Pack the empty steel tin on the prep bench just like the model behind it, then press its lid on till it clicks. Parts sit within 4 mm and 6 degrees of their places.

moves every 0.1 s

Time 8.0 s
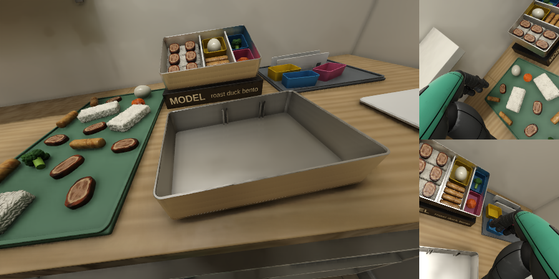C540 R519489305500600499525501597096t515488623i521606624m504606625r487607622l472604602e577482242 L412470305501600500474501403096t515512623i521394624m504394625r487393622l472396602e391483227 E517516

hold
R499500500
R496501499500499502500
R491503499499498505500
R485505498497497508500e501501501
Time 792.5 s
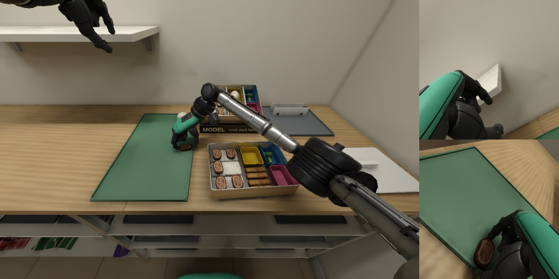C542 R477596344498600499402498479034t515514624i515580625m506544574r490540566l479539559e557559293 L444510342500582558503558419020t516478624i515428626m506457574r490460566l479461560e380519250 E500534

Rt500498500i500495500
Rt500501500i500498500m500500499r500500499
Rm500500498r500500498l500500499
Rt500503500i500498500
Rr500500498l500500498
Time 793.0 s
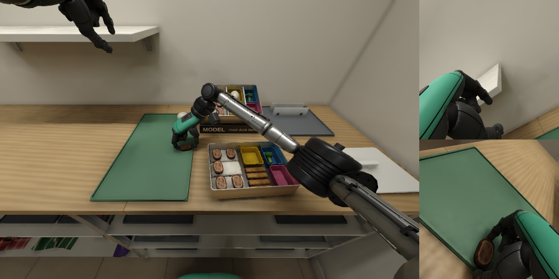C542 R477596344498600498402497479033t515513625i515579626m506544572r490540565l479539558e557559293 L444510342500582558503558419020t516478624i515428626m506457574r490460566l479461560e380519250 E500534

Rm500500499
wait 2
R500494500
R500488500
R500479500501500499500t500502500
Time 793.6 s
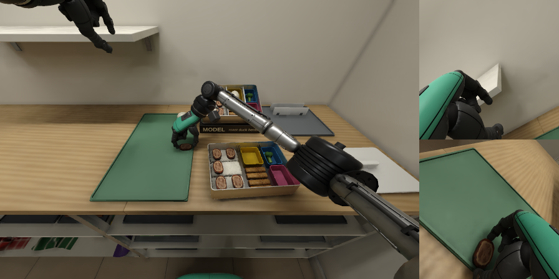C542 R477594344498600499402498479031t515515625i515578626m506544572r490540564l479539557e557558293 L444510342500582558503558419020t516478624i515428626m506457574r490460566l479461560e380519250 E500534

R500474499t500502500i500497500
R500476499500500499500t500502500
Rt499500500i500499500m500500503r500500502l500500502
R500497500t500505500i500495500
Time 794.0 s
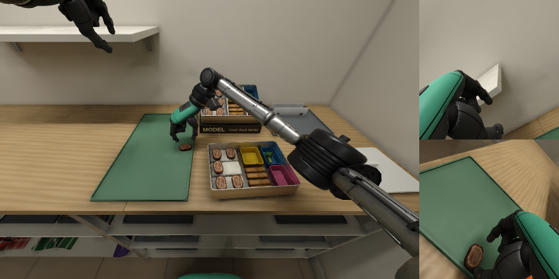C542 R477585344499600499402499479028t515516625i515576626m506544572r490540564l479539558e557555294 L444510342500581558503558419020t516478624i515428626m506457574r490460566l479461560e380519250 E500534

Ri500495500
Rt500505500i500494500
Rt500505500i500494500
Rt500504500i500494500
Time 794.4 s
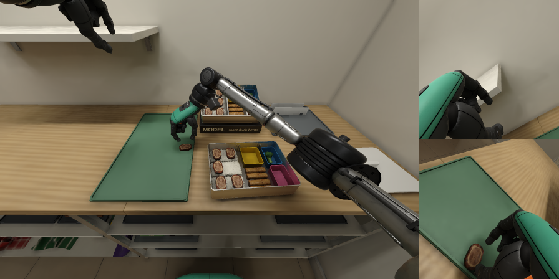C542 R477585344499600499402499479020t515522625i515569626m506544574r490540566l478539559e557554294 L444510342500582558503558419020t516478624i515428626m506457574r490460566l479461560e380519250 E500534

Rt500505500i500494500
Rt500505500i500494500
R500498500t500505500i500494500
R500494500t500505500i501494500
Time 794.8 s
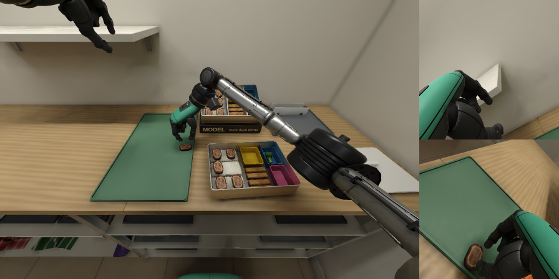C542 R477585344499600499402499479011t515527625i515562626m506544574r490540566l478539559e557554294 L444510342500582558503558419020t516478624i515428626m506457574r490460566l479461560e380519250 E500534

R500490499t500505500i501494500
R500487499t500505500i501494500
R499489500t500496500i499509500
R497494501t500489500i499516500
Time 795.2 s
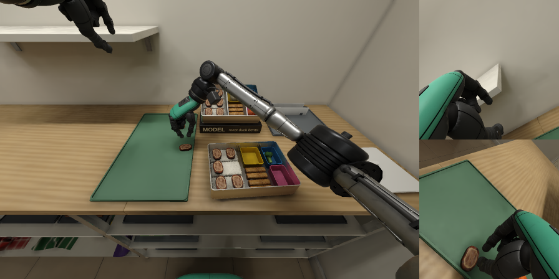C542 R477581344499600499402499479004t515532625i516557626m506544574r490540566l478539559e556552295 L444510342500582558503558419020t516478624i515428626m506457574r490460566l479461560e380519250 E500534

R496498501500499500500t500483499i499521499
Rt499482499i499520499
Rt500486500i500514500
Ri500508500
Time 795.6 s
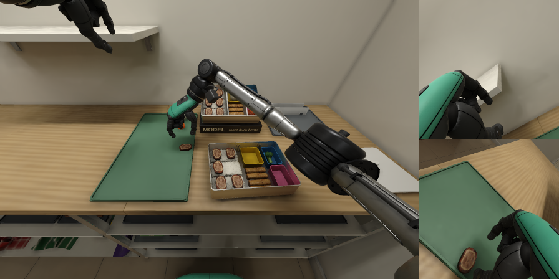C542 R476580344499600499402499478036t515512624i515582625m506544575r490540566l478539559e555552295 L444510342500582558503558419020t516478624i515428626m506457574r490460566l479461560e380519250 E500534

hold
Rt500499500
hold
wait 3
R502506499500501501500
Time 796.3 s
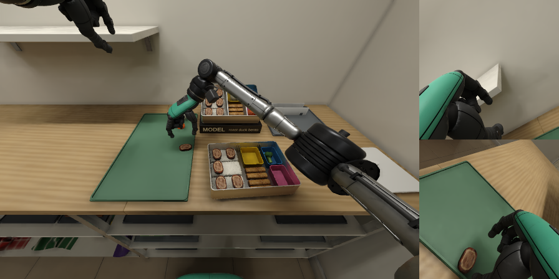C542 R476580344499600499402499478041t515508624i515585625m506544575r490540566l478539559e555552295 L444510342500582558503558419020t516478624i515428626m506457574r490460566l479461560e380519250 E500534

R504513499
R504520499499501501500
R501522500
R500524500
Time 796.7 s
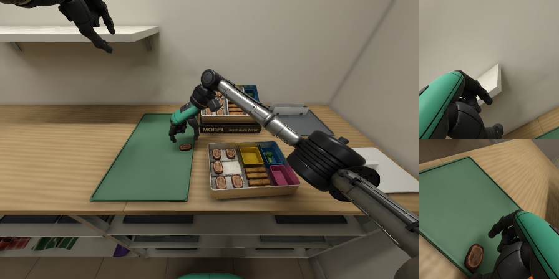C542 R477588344498600498402497480041t515508624i515585625m506544575r490540566l478539559e557556294 L444510342500582558503558419020t516478624i515428626m506457574r490460566l479461560e380519250 E500534

R500523500
R500519500
R500513500
R500506499
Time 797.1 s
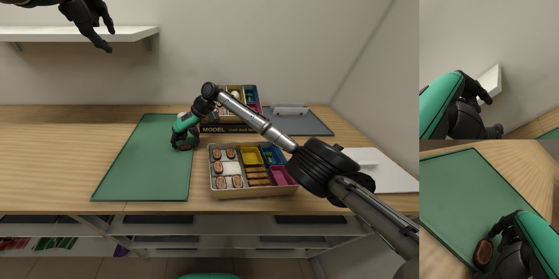C542 R477595344498600498402497480041t515508624i515585625m506544575r490540566l478539559e557560293 L444510342500582558503558419020t516478624i515428626m506457574r490460566l479461560e380519250 E500534

hold
hold
hold
Rt500505500i500495500
hold
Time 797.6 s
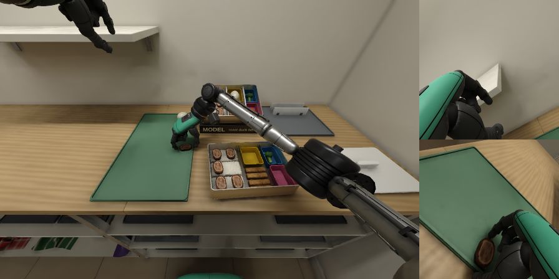C542 R477596344498600498402497480039t515510624i515584625m506544575r490540566l478539559e557560293 L444510342500582558503558419020t516478624i515428626m506457574r490460566l479461560e380519250 E500534

hold
Rt500503500i500495500
Rt500503500i500495500
Rt500498500
Ri500495500
Ri500495500
Ri500495500
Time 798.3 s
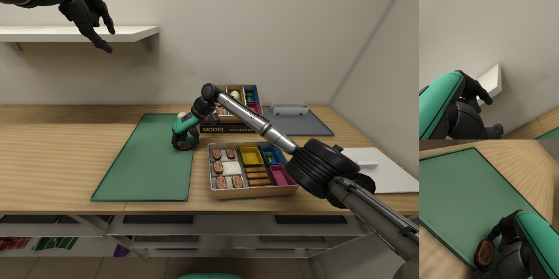C542 R477596344497600498402497480036t515511624i514580625m506544575r490540566l478539559e557560293 L444510342500582558503558419020t516478624i515428626m506457574r490460566l479461560e380519250 E500534

Ri501495500
Ri501495500
Ri501494500
Rt500503500i500497500m500500499
Rm500500498r500500499l501500499
Rm500500498r500500498
Rt500502500i500496500m500500498l500500498
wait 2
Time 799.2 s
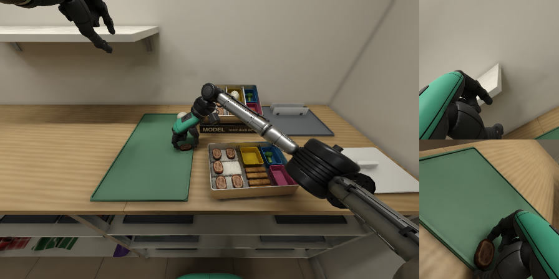C542 R477596344497600498402497480034t515513624i514578626m506544572r491540564l479539557e557560293 L444510342500582558503558419020t516478624i515428626m506457574r490460566l479461560e380519250 E500534

R501495501t500502500i501496499
R501489501500500499500i501495499
R500479500t500502500
R500473499501500499500
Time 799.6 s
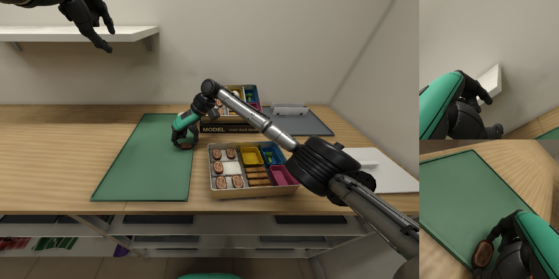C542 R477592344498600498402498480031t515514625i515575625m506544572r491540564l478539557e557558293 L444510342500582558503558419020t516478624i515428626m506457574r490460566l479461560e380519250 E500534

R500476499501500499500
R500488500500500499500t500502500i500499500
Rt500501500i500501501m500500503r500500502l501500502
R499500500t500505500i500496501
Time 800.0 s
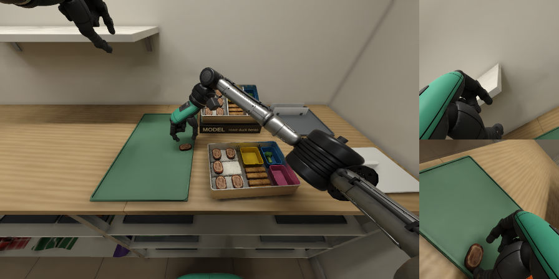C542 R477586344499600499402499480028t515516625i515574625m506544572r491540564l479539558e556555294 L444510342500582558503558419020t516478624i515428626m506457574r490460566l479461560e380519250 E500534

R500500500t500505500i500496500l500500502
Rt500505500i500494500l500500501
Rt500505500i500493500
Rt500505500
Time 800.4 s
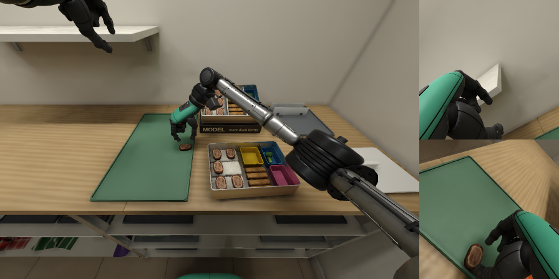C542 R477586344499600499402499480020t515521625i515568626m506544574r491540566l479539559e556555294 L444510342500582558503558419020t516478624i515428626m506457574r490460566l479461560e380519250 E500534

Rt500505500i500494500
R500497500t499505500i500493500
R500493500t499505500i500493500
R500489499t500505500i501493500
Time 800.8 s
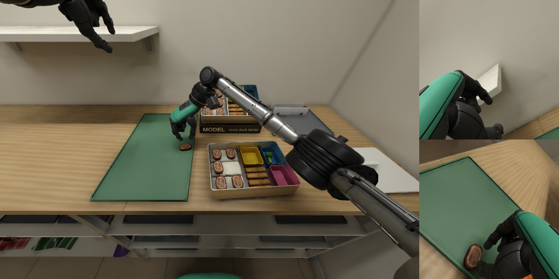C542 R477584344499600499402499480010t515527625i516560626m506544575r491540566l479539560e556555294 L444510342500582558503558419020t516478624i515428626m506457574r490460566l479461560e380519250 E500534

R500486499i500497500
R499488500t500496500i499511499
R496494501500498500500t500489500i499517499
R496499501t500484500i499521500
